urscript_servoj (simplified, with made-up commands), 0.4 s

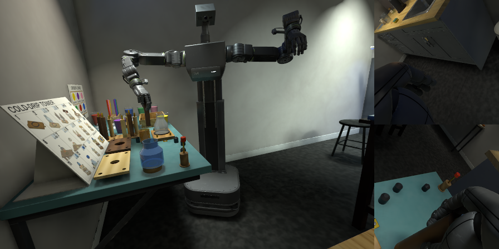R joints 100 61 -121 96 114 -34 -35, 531 -259 927, 0 -1 -100, 59 81 -1, 17, tips 13 23 104, 20 54 105, 6 53 105, -8 36 47, -18 35 42. L joints -65 70 93 126 89 -81 16, 354 445 1129, 0 0 -100, -100 0 0, 81, tips 13 10 103, 18 -89 104, 3 -90 105, -11 -90 102, -24 -88 86. Torso joints 742. Base. Camera 1310 140 1032, -94 -23 -24, -22 97 -7
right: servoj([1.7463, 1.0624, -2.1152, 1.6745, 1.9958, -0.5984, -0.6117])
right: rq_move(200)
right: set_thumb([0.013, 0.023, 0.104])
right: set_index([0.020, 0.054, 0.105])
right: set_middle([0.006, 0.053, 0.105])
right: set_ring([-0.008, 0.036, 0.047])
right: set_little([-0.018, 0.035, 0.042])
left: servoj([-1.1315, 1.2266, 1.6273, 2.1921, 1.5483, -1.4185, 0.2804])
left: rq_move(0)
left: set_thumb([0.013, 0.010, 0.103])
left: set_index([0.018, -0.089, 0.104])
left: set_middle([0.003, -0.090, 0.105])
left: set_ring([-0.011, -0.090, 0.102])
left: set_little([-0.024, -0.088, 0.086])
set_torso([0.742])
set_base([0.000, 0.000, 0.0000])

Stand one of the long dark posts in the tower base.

right: servoj([1.7226, 1.0475, -2.1590, 2.0152, 1.3962, -0.4822, 0.0651])
right: rq_move(246)
right: set_thumb([0.014, 0.038, 0.100])
right: set_index([0.019, 0.046, 0.103])
right: set_middle([0.005, 0.046, 0.102])
left: servoj([-1.1331, 1.2271, 1.6239, 2.1917, 1.5462, -1.4143, 0.2808])
set_torso([0.743])
set_base([0.000, 0.000, 0.0003])
